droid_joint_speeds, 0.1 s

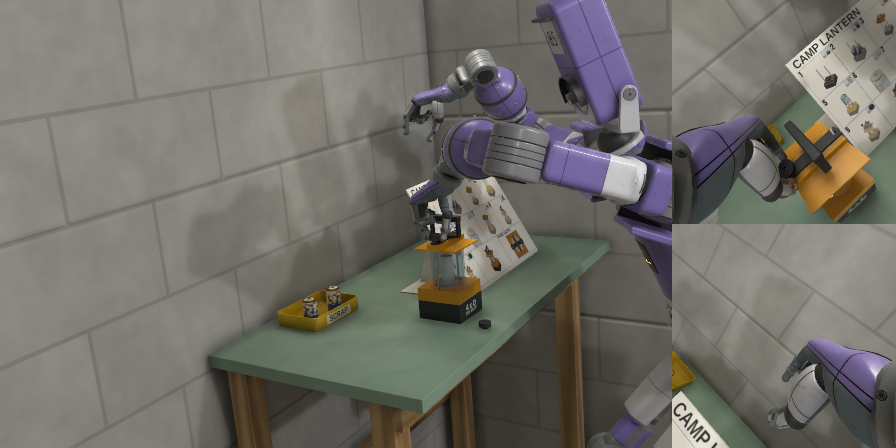R joints 114 79 -36 119 -115 98 -136, 465 -394 381, 32 -11 -94, 89 -30 34, 28, tips 16 17 124, 15 77 126, 6 44 74, -10 40 66. L joints 142 23 -100 111 82 -56 50, 468 -78 198, 0 1 -100, -71 71 1, 16, tips 16 -26 124, 15 -69 125, 7 -44 68, -10 -40 60. Torso joints 389. Base. Camera 588 1597 643, 5 -97 -23, -99 -3 -11

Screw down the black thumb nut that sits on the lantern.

[0.01, -0.01, 0.00, 0.01, 0.00, 0.02, 0.00, 0.71, 0.000, 0.000, 0.000, 0.000, 0.000, 0.000, 0.000, 0.000, 0.000, 0.000, 0.000, 0.000, 0.33, -0.51, -0.17, 0.00, -0.17, -0.95, 2.20, 0.82, -0.001, 0.011, 0.000, 0.000, 0.000, 0.000, 0.000, 0.000, 0.020, 0.000, 0.000, 0.019, -0.001, 0.000, 0.000, 0.00]
